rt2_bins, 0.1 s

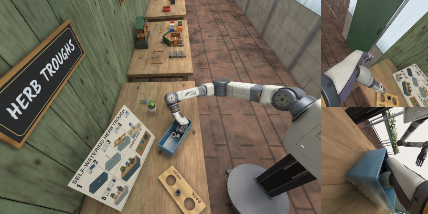R 479 -449 21, 44 32 -84, -57 82 1, 0, tips 15 39 124, 16 56 125, 6 44 67, -10 41 60, -22 40 54. L 559 158 314, 51 -77 -39, -80 -59 11, 96, tips 15 12 123, 21 -106 124, 4 -106 125, -13 -107 122, -28 -104 102. Camera 724 -16 859, -20 -62 -76, -91 40 -8

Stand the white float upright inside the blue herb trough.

0 128 128 130 128 128 128 255 128 128 128 128 128 128 128 128 128 128 128 128 128 128 128 128 128 128 128 128 128 0 128 128 128 128 128 128 128 128 128 128 128 128 128 128 128
